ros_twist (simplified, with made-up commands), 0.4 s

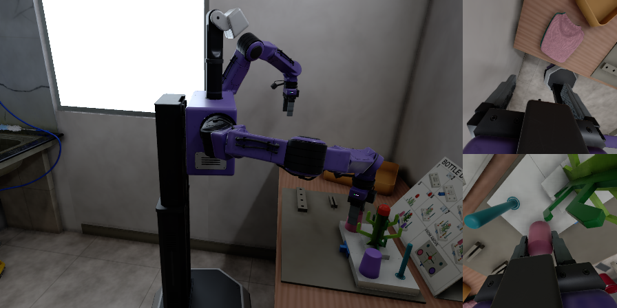R 544 -255 79, 0 0 -100, -66 -75 0, 47. L 428 402 291, 0 0 -100, 0 -100 0, 94. Base. Camera 71 -1102 639, 4 93 -37, 100 -3 3

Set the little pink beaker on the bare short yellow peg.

right_twist: {linear: {x: 0.001, y: 0.000, z: 0.016}, angular: {x: 0.00, y: 0.00, z: 0.00}}
right_gripper: {position: 0.065}
left_twist: {linear: {x: 0.000, y: 0.000, z: 0.000}, angular: {x: 0.00, y: 0.00, z: 0.00}}
left_gripper: {position: 0.094}
cmd_vel: {linear: {x: 0.000, y: 0.000}, angular: {z: 0.000}}
